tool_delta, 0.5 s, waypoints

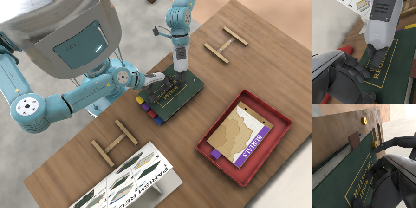R -51 852 341, 38 82 -43, 74 0 67, 30, tips 16 16 107, 16 78 108, 6 44 74. L 10 831 416, 1 100 -7, -11 7 99, 31, tips 13 -25 124, 24 -71 126, 6 -71 125. Base. Camera 1711, -10 94 34, 99 10 0

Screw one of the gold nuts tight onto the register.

R504498506500500500501t504498500i501500500m500500500 L490527499500500500505t503505501i500499500m500501500 B500500500
